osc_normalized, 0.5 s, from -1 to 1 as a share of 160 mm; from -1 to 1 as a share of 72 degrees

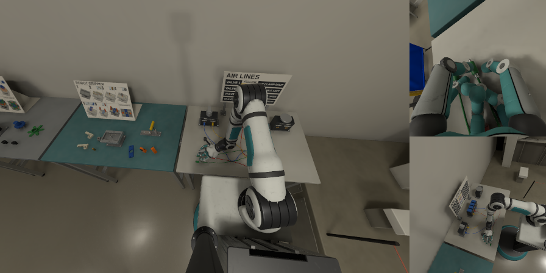R 401 250 8, -13 71 -69, 12 -68 -72, 29, tips 0 -27 146, 23 -8 146, -10 -14 110, 13 -19 86, -23 -8 146. Base. Camera 10 194 940, 51 4 -86, 9 -100 0

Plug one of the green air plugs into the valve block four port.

[0.006, 0.003, 0.003, 0.001, 0.002, 0.009, 0.61, 0.000, 0.000, 0.000, 0.000, 0.000, 0.000, 0.000, 0.000, 0.000, 0.000, 0.000, 0.000, 0.000, 0.002, 0.000, 0.000, 0.000, 0.000]
